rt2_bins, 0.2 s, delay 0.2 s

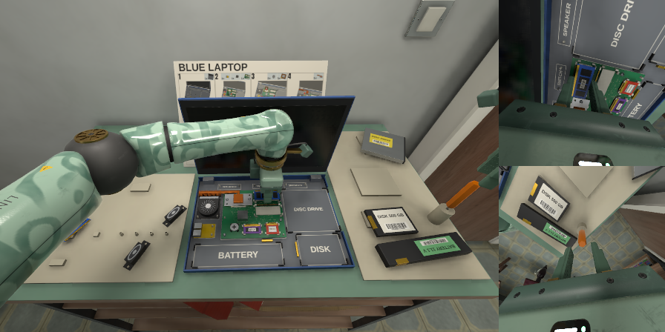R 423 -474 180, 0 -1 -100, 84 -55 0, 34. L 493 -53 33, 0 0 -100, -100 -1 0, 29. Base. Head -1 47. Camera 152 -1 508, 68 -1 -73, -1 -100 0

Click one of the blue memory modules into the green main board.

0 128 128 128 128 128 128 176 128 128 125 128 128 128 255 128 128 128 128 128
